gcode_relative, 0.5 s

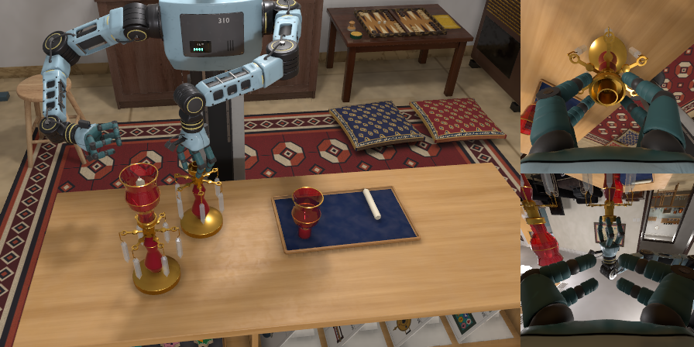R 409 -290 257, 40 92 -1, -92 40 0, 24, tips 19 -20 109, 19 20 109, -19 20 109, -19 -20 109. L 496 -69 223, 0 2 -100, -78 -63 -1, 38, tips 21 27 130, 19 -28 131, -19 -26 130, -19 27 131. Base. Camera 1660 -7 1118, -78 8 -62, 10 100 1

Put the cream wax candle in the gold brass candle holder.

T1 G91 G1 X0.0 Y0.0 Z0.0 A0.0 B0.0 C0.0 S23.2
T2 G91 G1 X-0.5 Y0.2 Z17.7 A-0.5 B0.1 C0.0 S45.4
T2 M100 (thumb) -1.0 1.8 0.6
T2 M100 (index) 0.0 -0.3 0.0
T2 M100 (middle) 0.0 -2.8 0.6
T2 M100 (ring) 0.0 1.1 1.0
